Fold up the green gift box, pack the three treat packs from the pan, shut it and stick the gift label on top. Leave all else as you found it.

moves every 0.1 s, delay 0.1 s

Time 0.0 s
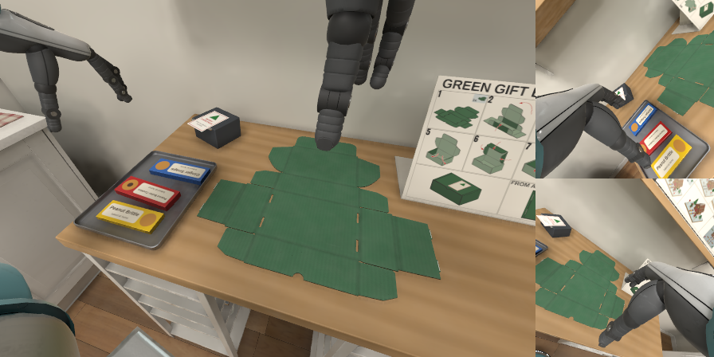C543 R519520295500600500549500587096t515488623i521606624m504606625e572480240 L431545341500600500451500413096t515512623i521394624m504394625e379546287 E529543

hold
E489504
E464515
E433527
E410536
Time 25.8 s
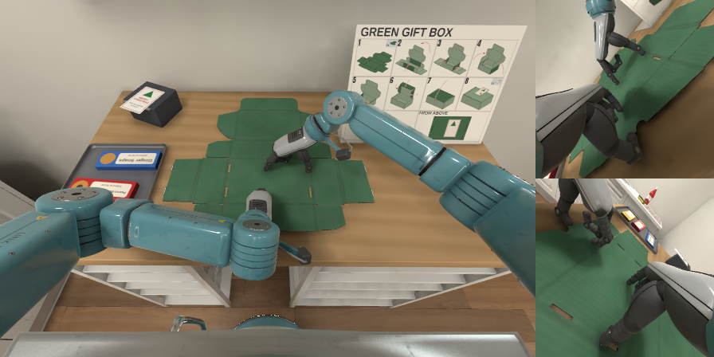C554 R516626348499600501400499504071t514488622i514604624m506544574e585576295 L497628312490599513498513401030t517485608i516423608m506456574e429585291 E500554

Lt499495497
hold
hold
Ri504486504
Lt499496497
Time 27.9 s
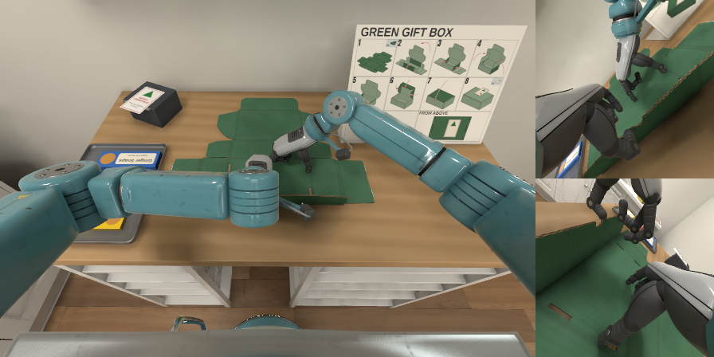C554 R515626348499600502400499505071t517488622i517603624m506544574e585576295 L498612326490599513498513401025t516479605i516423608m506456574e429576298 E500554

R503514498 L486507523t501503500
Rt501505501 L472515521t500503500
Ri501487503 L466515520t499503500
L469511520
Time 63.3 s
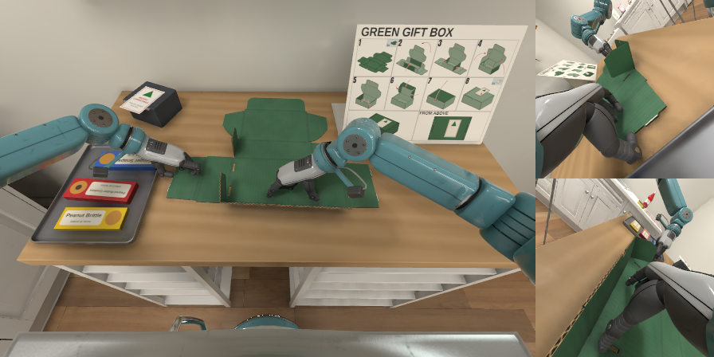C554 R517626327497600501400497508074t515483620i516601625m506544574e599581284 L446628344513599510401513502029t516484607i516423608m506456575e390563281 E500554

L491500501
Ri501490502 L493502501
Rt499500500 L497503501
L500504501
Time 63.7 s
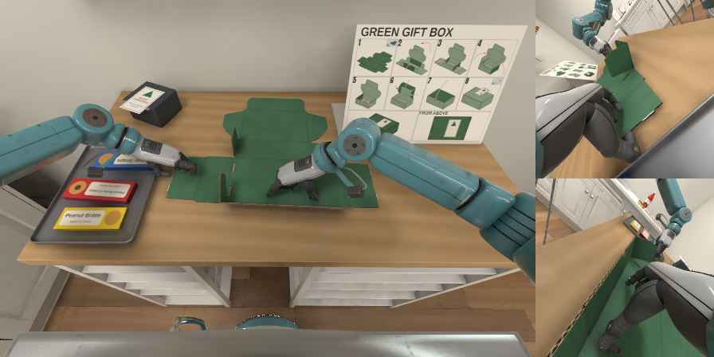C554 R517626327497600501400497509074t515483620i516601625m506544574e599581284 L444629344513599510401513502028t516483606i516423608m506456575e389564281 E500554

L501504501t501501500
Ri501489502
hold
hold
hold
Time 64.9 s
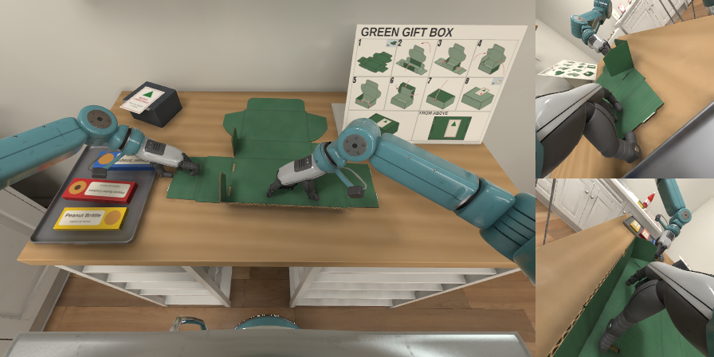C554 R517626327497600501400497509074t514484619i515601625m506544574e599581284 L446629345513599511401513502028t516483607i516423608m506456575e390564281 E500554

Rt501499501 L505502499
L505499500
L504496500
L504496500
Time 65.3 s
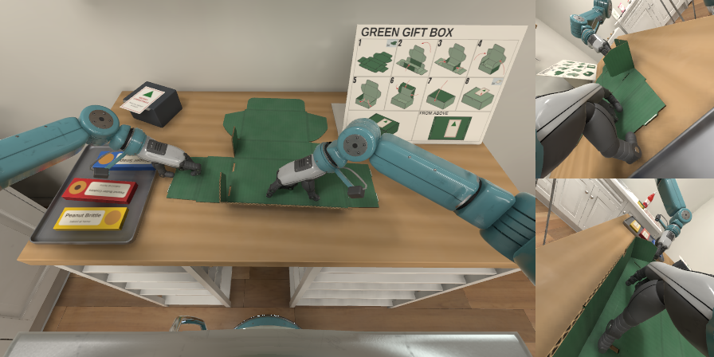C554 R517626327497600501400497508075t515482620i515601625m506544574e599581284 L447629345512599511401512502030t516484607i516423608m506456575e390564281 E500554

hold
Rt500501500
hold
Lt500498500
hold
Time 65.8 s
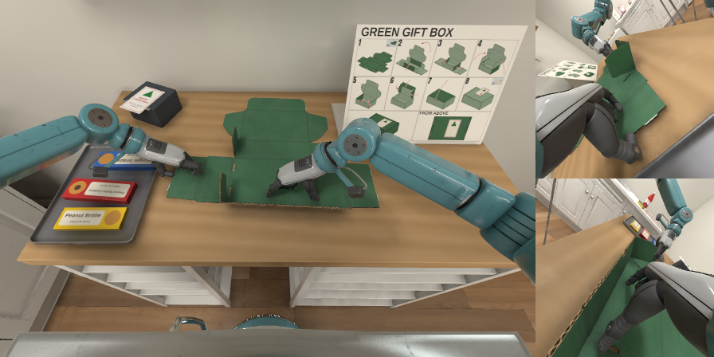C554 R517626327497600501400497508075t515482620i516601625m506544574e599581284 L447628345513599511401513502029t516484607i516423608m506456575e390564281 E500554

Lt500498499
Lt500497499
hold
Lt500497499
Lt500497498
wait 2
L504492500
Rt499501500i501490502 L505484500
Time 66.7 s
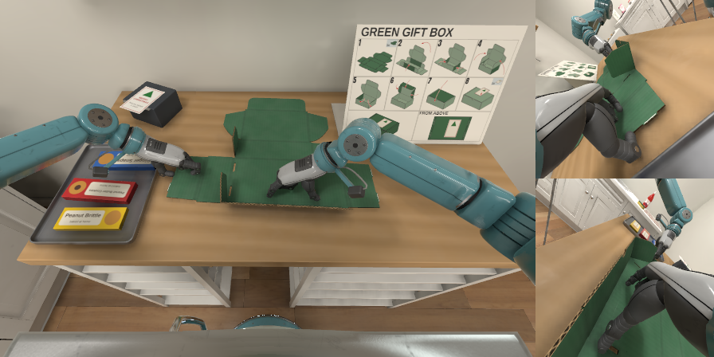C554 R517626327497600501400497508075t515482620i516600625m506544574e599581284 L447628345513599511401513502028t516483607i516423608m506456575e390563281 E500554

L507477499e495487501
L510475499
L513473499t501499499
L516472499
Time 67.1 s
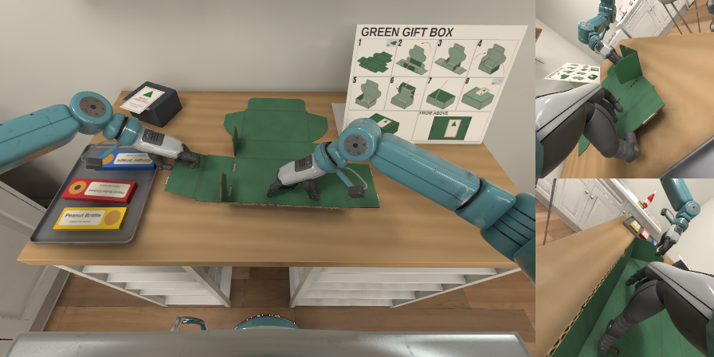C554 R517626327496600501400496508074t515483619i516600625m506544574e599581284 L449618344513599511401513502027t516482606i516423608m506456575e388558281 E500554

L522468499
L528466499
L532468498t501500500
L534473498t500501500e509487513
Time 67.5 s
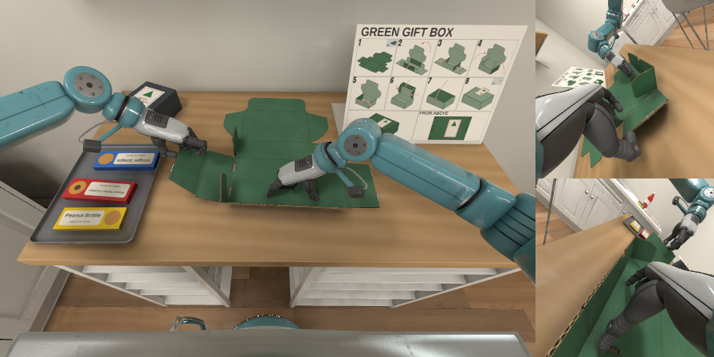C554 R517626327496600501400496509074t514483619i516600625m506544574e599581284 L458605344513599511401513502027t516482606i516423608m506456575e389553285 E500554

L534478498
L534482498
L534489498t500501500
L534495499
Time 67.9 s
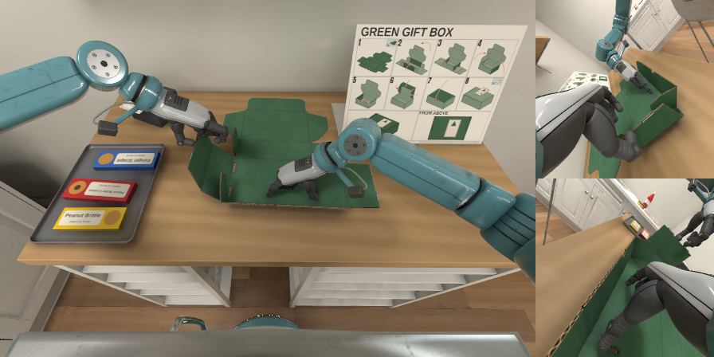C554 R517626327496600501400496509074t514483619i516600625m506544574e599581284 L472596343513599510401513502028t516482606i516423608m506456575e395550290 E500554

L537501499
L535504499e519500514
L508502500e504498503
Rt501500500 L476499502e486498490
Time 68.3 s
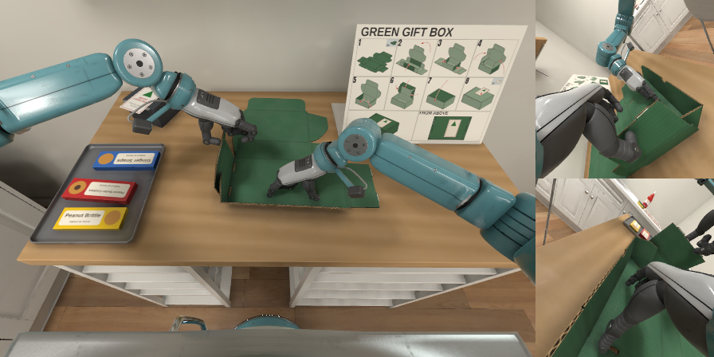C554 R517626327496600501400496509074t514483619i516600625m506544574e599581284 L486596342513599510401513502028t516483607i516423608m506456575e400550295 E500554

L457500503e477501482
R503507500 L453503503e477502481
R503499501 L453499504e478499481
R503490501e501491507 L456494504e482496483
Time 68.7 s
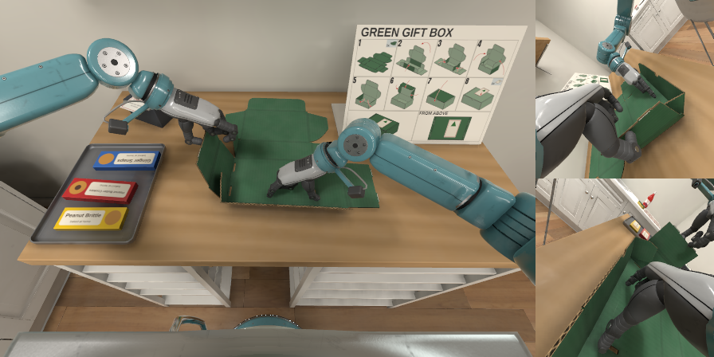C554 R517626327497600500400497508074t515483619i516600625m506544574e599581284 L468596343513599511401513502028t516483607i516423608m506456575e391550287 E500554

R502489502t500502503 L472493502
Rt500503503i500506499 L490497500
R500499500t500503502i499513497
Rt500503501i499513497
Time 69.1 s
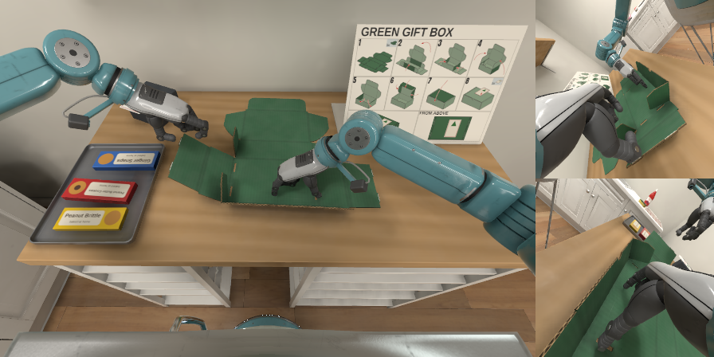C554 R518623327500600500400500508069t515486622i516595626m506544574e600578285 L458594344513599511401513502028t516483607i516423608m506456575e388549284 E500554

hold
hold
hold
L500500499
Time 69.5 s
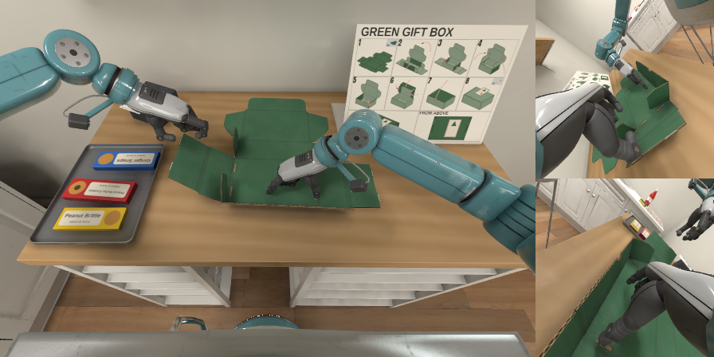C554 R518623327500600500400500508071t515488623i515605624m506544574e600578285 L459594344513599510401513502028t516483607i516423608m506456575e388549284 E500554

hold
hold
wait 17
Lt501504504i499493503m500499504
Lt501517512i500476506m499488523
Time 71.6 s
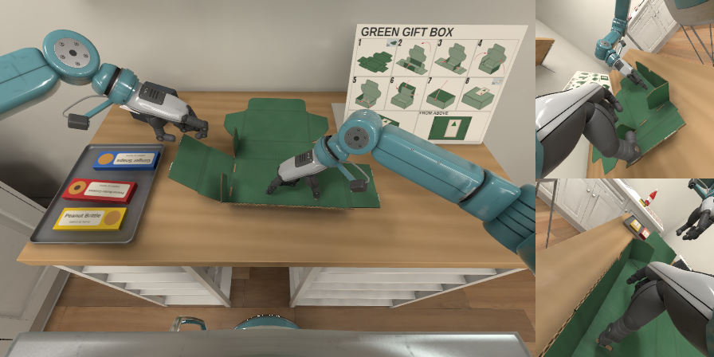C554 R518623327500600500400500508071t515488623i515605624m506544574e599578285 L459594343513599510401513502029t516483607i516423608m506456575e388549284 E500554

Lt501533511i503459502m498454539
Lt499543498i505461496m498424528
Lt496536488i505476494m499428506
Lt497520488i503487495m500458493
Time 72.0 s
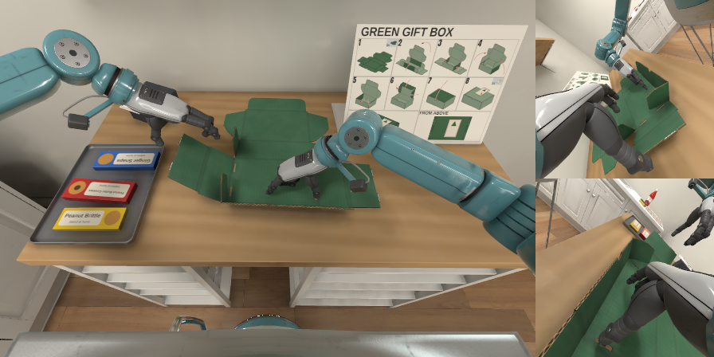C554 R518623327500600500400500508071t515488623i515605624m506544574e599578285 L459594343513599510401513502096t516530613i520376609m504385614e388549284 E500554

Lt499507493m500485494
Lm500496498
hold
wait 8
R501475504t500511502i500489502 L510503497499500501500t500495505i500506505m500505505
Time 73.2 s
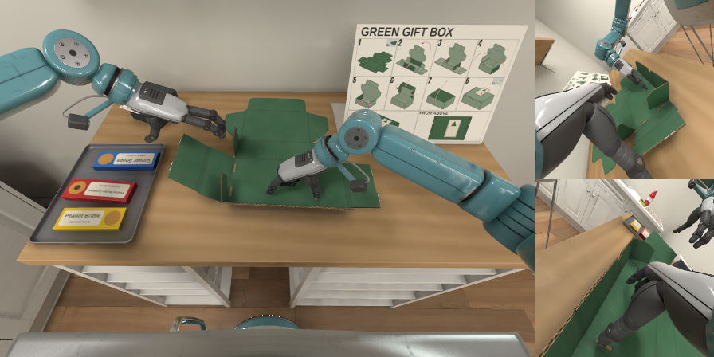C554 R518623327500600500400500508071t515488623i515605624m506544574e599578285 L459594343513599510401513502096t515536606i521370607m504370608e388549284 E500554

R505452506t500515501i500484500 L521505493498500502500t500489509i500511509m500511509
R517451502t500509502i500491502 L525506491498500503500t500488509i500512510m500512510
R530465495t500517501i500484501m500500498 L525506492498500502500t500491507i500512509m500512509
R544479487500501500500t500502500i500497499m501500500 L525506492498501502500t500494504i500513508m500512508
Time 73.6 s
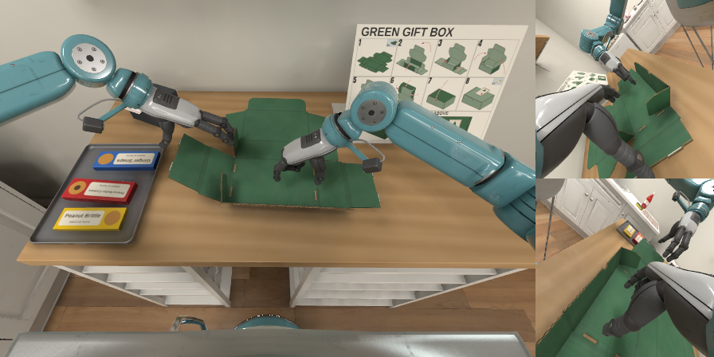C554 R523606328500600500400500508052t515501625i515592626m506544574e605571286 L467596340510599508401510502096t515526615i521381617m504381618e392549287 E500554

R553489480500502499500t500499499m500500501 L525507491498501503500t500496502i500514507m500513506
R554496472500504498500t500496498m500500501 L526506491499500503500t500496502i500513505m500513504
R549500465500506497500t500510500i500490500m500500499 L525506491499500502500t500495502i500511502m500512501e513497511
R543503457500510496500t500500499i500501500m500500499 L524506492498500502500t500492504i500508501m500511500
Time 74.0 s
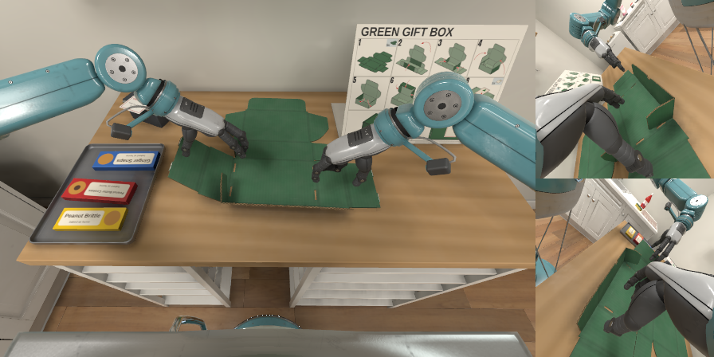C554 R544602318502600501401502513047t515504624i515588624m506544574e624564269 L477599337506600505400506502096t515519620i521398625m504397625e397549292 E500554

R535504455501512495500t499498499m500500501 L524506492498500502500t500491504i500506500m500511500
R520503470501508496500m500500501 L525506491498500502500t500489503i500506500m500505500
R507501489 L525507491498500502500t500489502i500505500m500504500
Rt500499500 L524507493498500503500t500492501i500504500
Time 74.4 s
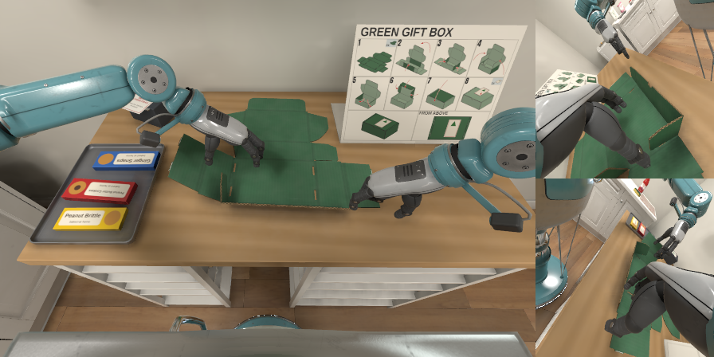C554 R557603304507600503404507526047t515505624i515589624m506543575e633556255 L487601333503600502400503502084t515507624i521408625m504408625e404550297 E500554

R500500501499500500500 L523506494498500503500t500495500m500502500
L515503495t500496500
Lt500496500
R499500500 Lt500496500
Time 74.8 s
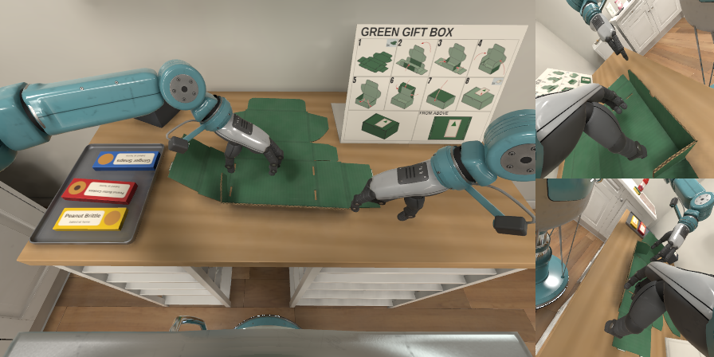C554 R557603303507600502404507526048t515504624i515589624m506543575e633556255 L495604330499600500400499502074t515500624i521410625m504410625e409550300 E500554

Lt500495500i500504500m500502500
Lt500499500i500501500m500501500
L500510500t500499500i500499500m500499500
L499529500m500499500e502512499
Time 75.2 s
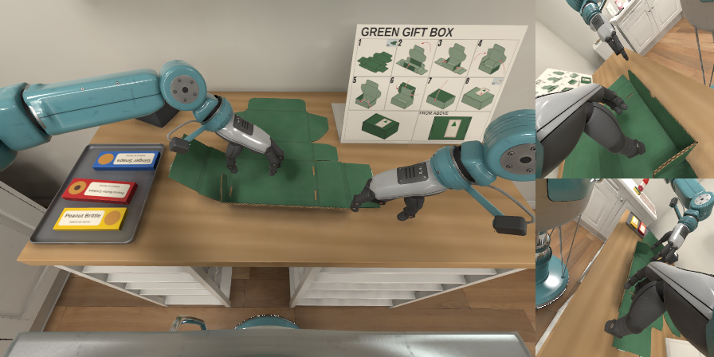C554 R557603303507600502404507526048t515504624i515589624m506543575e633556255 L495604330500600500400500502069t515496625i521412625m504411625e409551299 E500554

L499541499e503518498
L499541497e503519497
L500534494
L500525492
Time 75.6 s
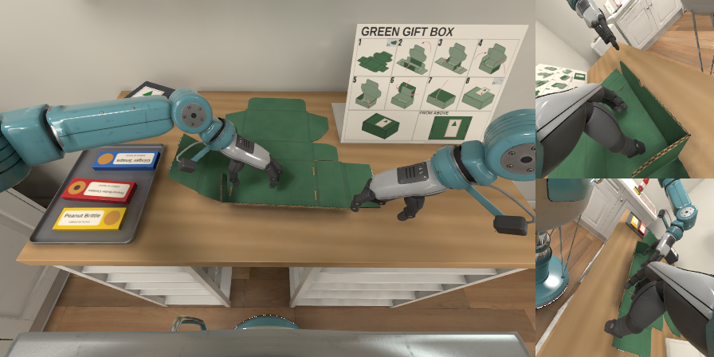C554 R557603303507600502404507526048t515504624i515589624m506543575e633556255 L495620329500600500400500502070t515495625i521411625m504411625e410558298 E500554

R500511500503501497500 L500519493
R499530500508502493500 L500516497
R499542504511502492500 L499514499
R499543513509502493500 L498514499
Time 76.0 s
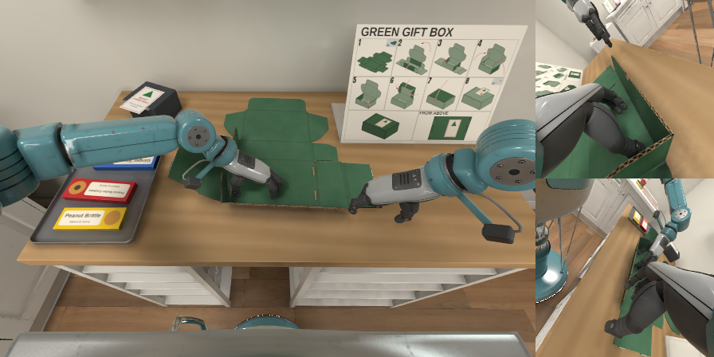C554 R557611304514599509405511528048t515504624i515589624m506543575e632560255 L495625328501600501400501502070t515497624i521411625m504412625e410561298 E500554

R502531522506501496500
R505512528e494506510 Lm500497501
R506502532 Li501499500m500497501
R502502536i498500500 Lt500497500
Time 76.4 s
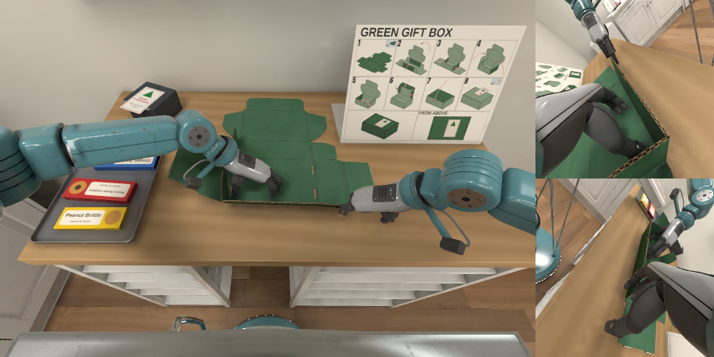C554 R558620314518597517405512530047t515504624i517589624m507543573e629564259 L495625329501600501400501501070t515497624i520411625m504412625e410561299 E500554

R495504535 Lm500496501
R486505532i497501500m499502501
R477500526499501498500i498501499m499501501 Lt499496501i501498501
R471496519 Lm500495502
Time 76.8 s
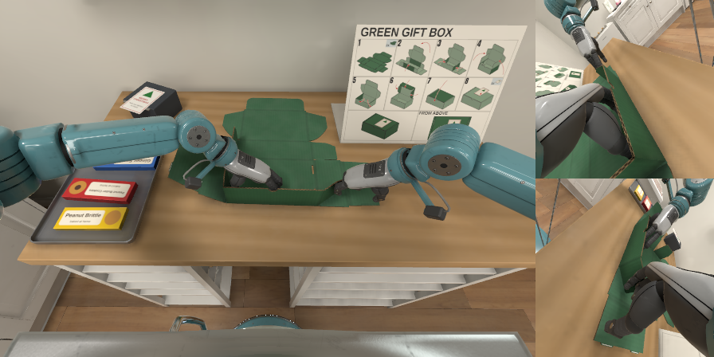C554 R554620326518597516405513530048t515504624i515589625m506544575e621570269 L495625328501600501400501501071t516497624i521411625m504412625e410561298 E500554

R468496510m500499500
R467497502 Lm499495501
R470497494 Lt499496500i501498500
R473499488i500501500 Lt498496500
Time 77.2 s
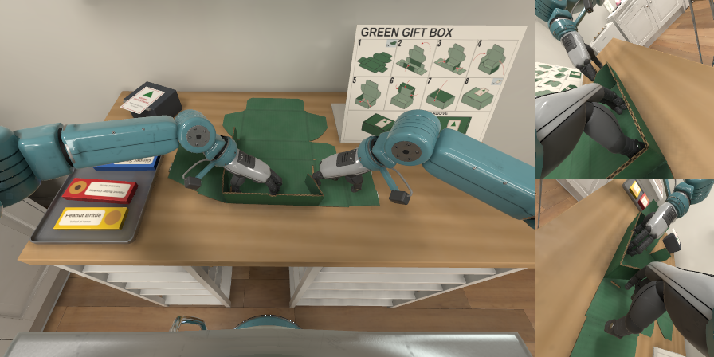C554 R540619329519597515406514530048t515504624i514589624m506543575e612575277 L495625329501600501400501501070t516496625i521411626m504412625e410561298 E500554

R477501484 Lm499494501
R482503480
R488504483i501500500 Li502498499
hold
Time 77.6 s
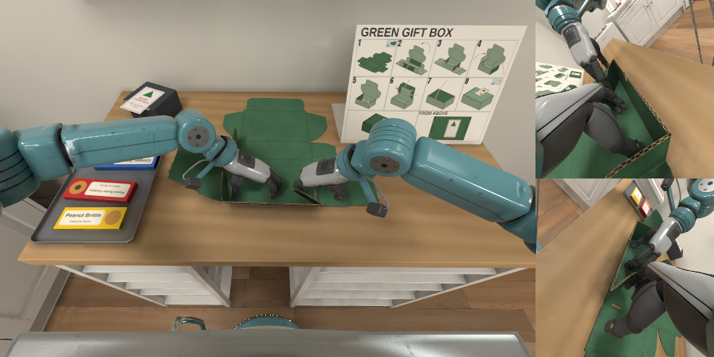C554 R532619322519597516406514531048t515504624i514590624m506543575e609578278 L495625329501600501400501501070t516496624i521411626m504411625e410561298 E500554

hold
Li499501500
Lt498495500m500493501
Ri501500501 Lm500493502
hold
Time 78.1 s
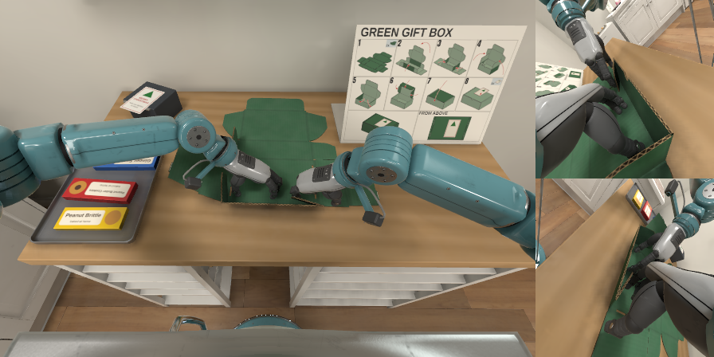C554 R531619320519597516406514530048t515504624i515590624m506543575e609578278 L495625328500600501400500501071t515496624i522410625m504411625e410561298 E500554

Lt498495501
Ri501500500 Lm500493502
hold
R500502502
Lt498495500m500492502
hold
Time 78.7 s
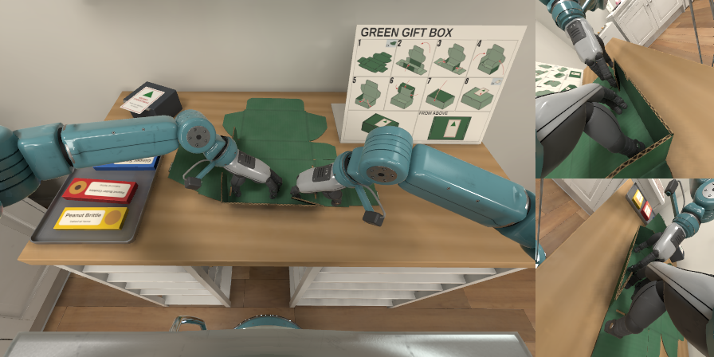C554 R531619321519597516406514530048t515504624i516590624m506543575e609578278 L495625329500600501400500501070t515496625i521410625m504411625e410560298 E500554

hold
R501477503t501503496i500494491 Lt498495500
R502455506t501508489i500489483 Lm500492501
R508453515500500502500t501511484i501490485
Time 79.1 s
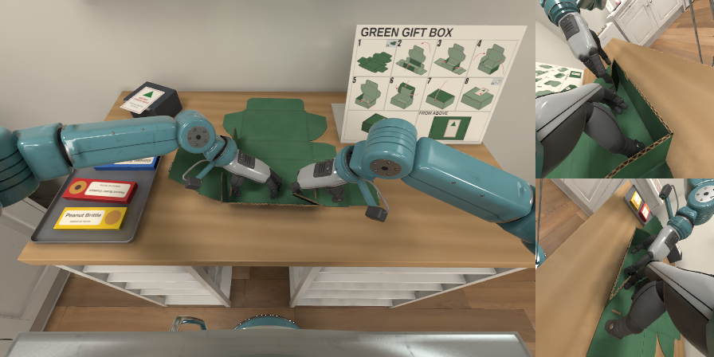C554 R531610322519597516406514531039t516508619i516581615m506543575e609575281 L495625328501600501400501501070t515496624i521410625m504411625e410561298 E500554

R516466524499499505500t499505491i500497492 Lm500491501
R529485537499498509500t500504493i500499498 Lt498495500
R539500548498497513500t500503499i500497499m500500499 L500512499
R543508554498496514500t500501498i500499500 L502503505499500501500m500492502
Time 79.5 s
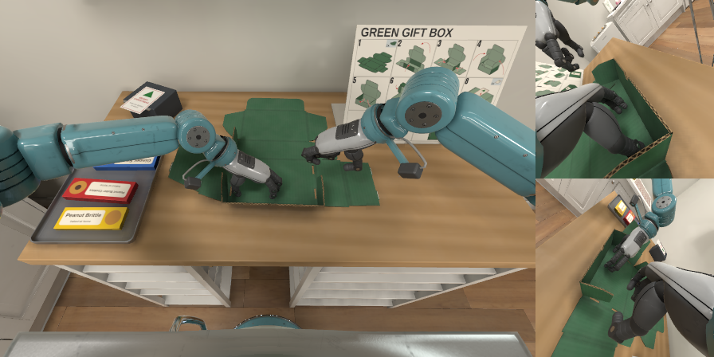C554 R542602336507599514404503528029t516516608i516577607m506543574e615569279 L495625329500600501400500501070t515495624i521410625m504411625e410560298 E500554

R539511554499497513500t500502499i500498500 L505493514499498500500
R526520550500498510500t500500499i500501501 L510491527499495500500t499499500
R511531544501499507500i500501500m500500501 L514493535500494500500t501503500m500502499
R498540537501499503500 L512501532500495500500t502504500m500506499
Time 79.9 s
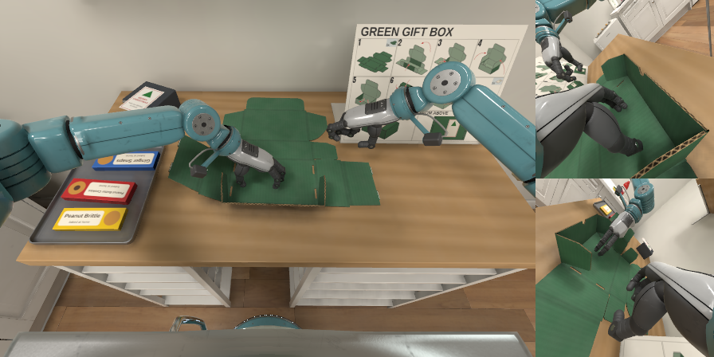C554 R552608354491599513404488524028t516517607i516576608m506543574e612570280 L498622336500600500400500497070t513492624i521410625m504403627e413560299 E500554

R490544528 L509506524500496500500m500506499e520501507
R489539516 L504513513500497500500m500504499
R493531506 L501515505t500501500
R497518500 L500512500
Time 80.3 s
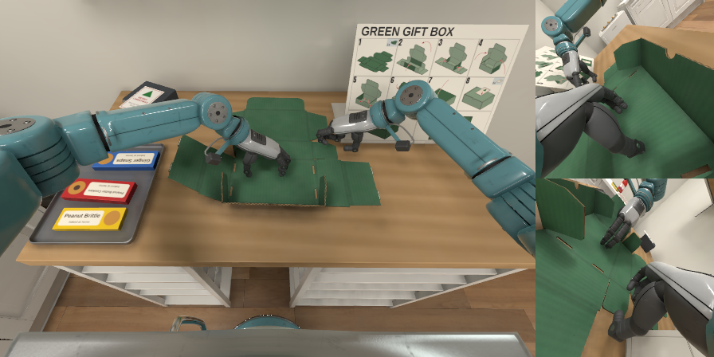C554 R549625364489599513404486524028t516517607i516577607m506543575e598576288 L502625345501600500400501491071t516496624i521410625m505411625e423561303 E500554

R499508500
Lm499499501
hold
Lt499497500m499498501
R500504503
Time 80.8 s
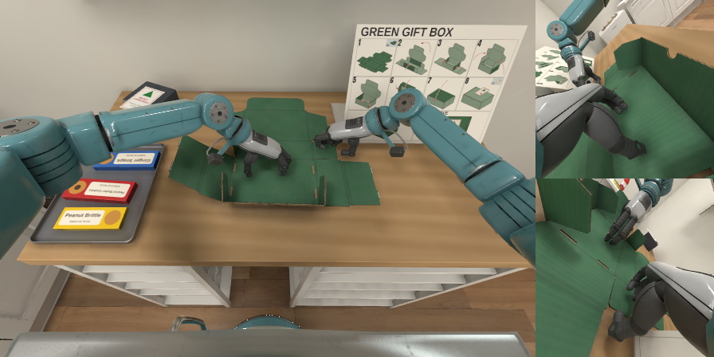C554 R549627364490599514404487524028t516517607i516577607m506543575e598577288 L502625345501600500400501491071t516497624i521411625m505412625e423561303 E500554

R500509505499499500500
R498509505 Lt499496501m499497502
R496505504500499500500 Li499500501
R495502502
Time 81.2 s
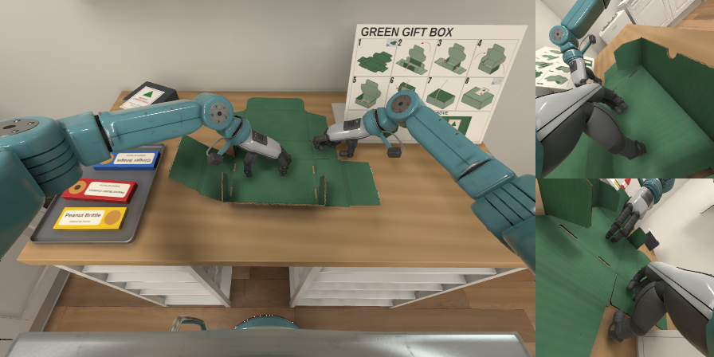C554 R549629366490599513403487523029t516516607i516577607m506543575e595577290 L502625345501600501400501491071t515497624i521410625m504412625e423561303 E500554

R494502501 Li500501500
R495501501 Li500499500m499498501
R497499501 Lt500494500i500502500m499500500
R498496502t501501499 Lt500489500i500505500m500502500
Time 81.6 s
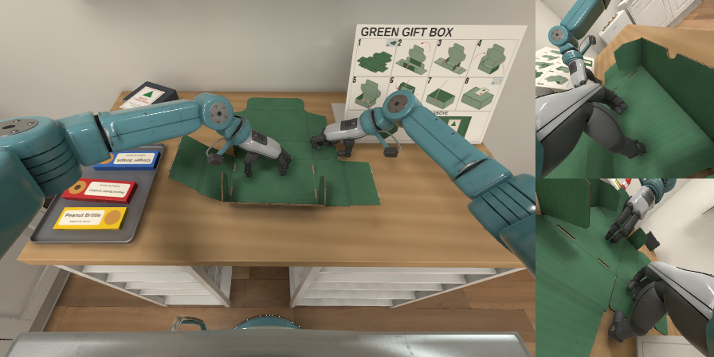C554 R547629366490599513403487523029t515516607i516577607m506543575e594577290 L502625345501600501400501491071t515497624i521410626m504412625e423561303 E500554

R498492502 Lt500487500i500506500m500503500
R496488501e505493501 Lt500488500m500502500
R494483501 Lt500490500i500504500m500501500
R489479501 Lt500492500i500503500
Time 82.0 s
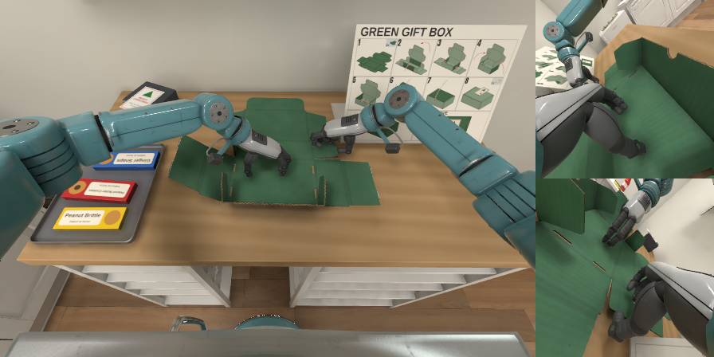C554 R546624366490599513403487522029t516516607i516577607m506543575e596575290 L502625345501600500400501491069t516496624i521411625m505413625e423561303 E500554

R484477502t501502499 Lt500494500i500502500m499500500
R478479502 Lt500495500
R474482502 Lt500496500i500501500m500499500
R471489501 Lt500497501m500499501
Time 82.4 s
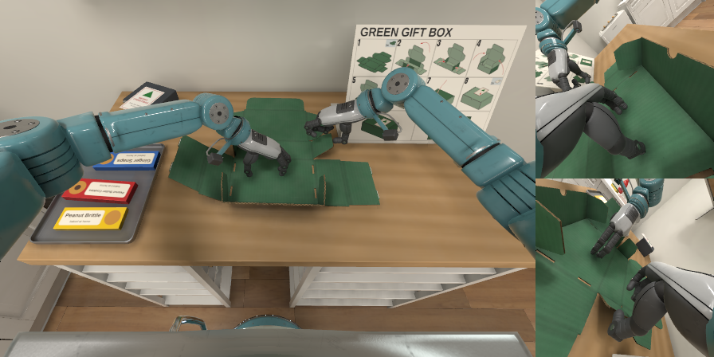C554 R539614366490599513403487523028t517518606i516577607m506543575e595572293 L502625345501600500400501491070t515496624i521411625m504412624e423561303 E500554

R470495502
R471505503 Lt500498501
R474518506t500499500
R477527506t499498501
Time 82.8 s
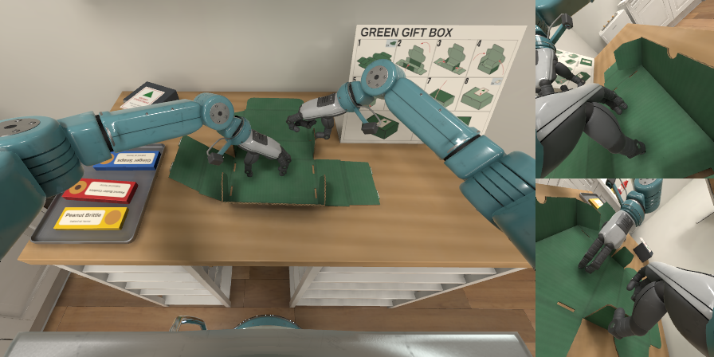C554 R526613367489599513403487522023t518522605i516577607m506543575e588572296 L502625346500600501400500491069t515496625i521411625m504412625e423561303 E500554

R479530506t498494501 Lt500499500
R477520504t499497501
R480520501 Li500499500
R487517501
